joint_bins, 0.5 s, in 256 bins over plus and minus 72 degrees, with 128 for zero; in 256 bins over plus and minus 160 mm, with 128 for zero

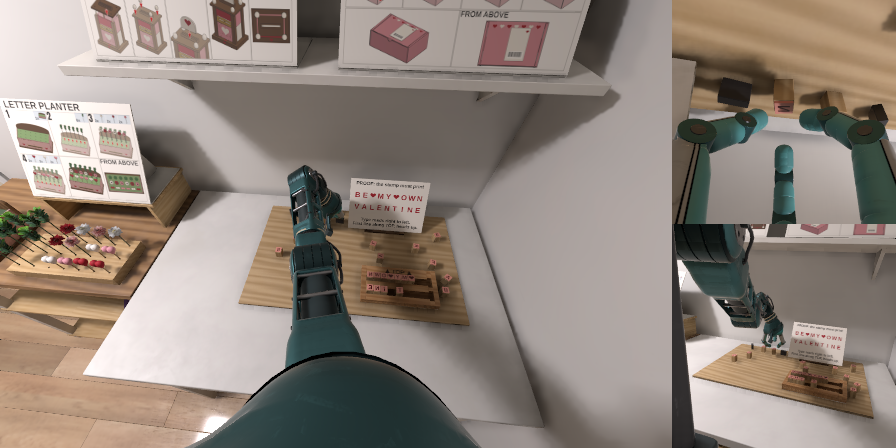R joints -15 52 46 -34 -92 -51, 711 97 68, 49 10 -87, 25 94 25, 34, tips 0 -26 153, 22 12 153, -22 12 153. Torso joints 614. Base. Camera 106 7 725, 64 6 -76, 9 -100 0

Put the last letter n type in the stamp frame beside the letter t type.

128 131 114 128 137 134 58 128 128 128 128 128 128 128 128 128 128 128 128 128
